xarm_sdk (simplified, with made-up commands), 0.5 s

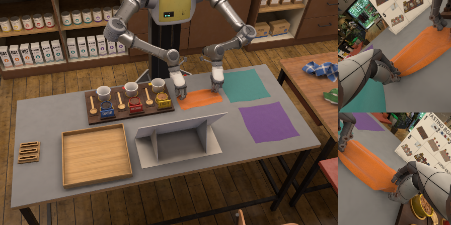R 691 -126 852, 2 0 -100, 99 13 2, 33, tips 15 28 134, 25 77 135, 7 78 135, -10 43 71. L 688 86 838, 1 -1 -100, -99 10 -1, 0, tips 17 -41 136, 26 -54 136, 8 -56 136, -11 -46 60. Base. Camera 2008 -614 2231, -64 21 -74, 27 96 3
right.set_servo_cartesian([691.4, -125.6, 851.5, 179.0, 0.1, 97.4])
right.set_gripper_position(271)
right.move_thumb(14.9, 28.3, 134.1)
right.move_index(24.7, 77.4, 135.3)
right.move_middle(6.6, 77.6, 135.0)
right.move_ring(-10.5, 43.4, 71.3)
left.set_servo_cartesian([688.4, 86.1, 837.6, -179.6, -0.3, -96.0])
left.set_gripper_position(0)
left.move_thumb(16.8, -40.8, 136.0)
left.move_index(26.0, -53.9, 135.6)
left.move_middle(7.7, -55.9, 135.5)
left.move_ring(-10.9, -46.2, 60.2)
base.move(0.0, 0.0, 0.0)

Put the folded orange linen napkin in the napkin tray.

right.set_servo_cartesian([691.5, -124.8, 837.3, 178.9, 0.0, 97.4])
right.set_gripper_position(273)
right.move_thumb(14.8, 28.0, 134.1)
right.move_index(24.6, 77.5, 135.2)
right.move_ring(-11.1, 43.4, 71.4)
left.set_servo_cartesian([688.7, 86.7, 835.5, -179.6, -0.3, -96.0])
left.move_thumb(19.8, -65.2, 127.0)
left.move_index(22.9, -44.3, 131.7)
left.move_middle(6.3, -47.6, 131.2)
left.move_ring(-10.9, -46.1, 60.4)
base.move(-0.1, 0.1, 0.0)
